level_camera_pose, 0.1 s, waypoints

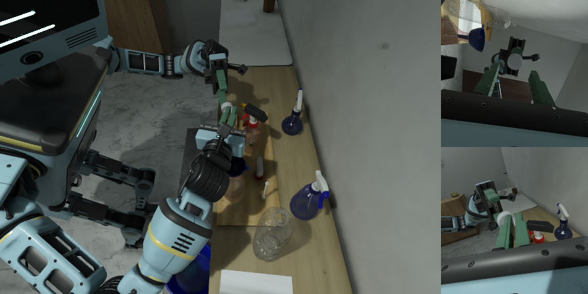R 7 429 422, 26 2 96, 96 0 -26, 5. L -12 431 484, 13 0 -99, 1 -100 0, 52. Base. Camera 720, -4 81 58, 100 5 0
R502607355526502596596500474005 L497608371513500401501400500052 B500500500

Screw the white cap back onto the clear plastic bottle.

hold
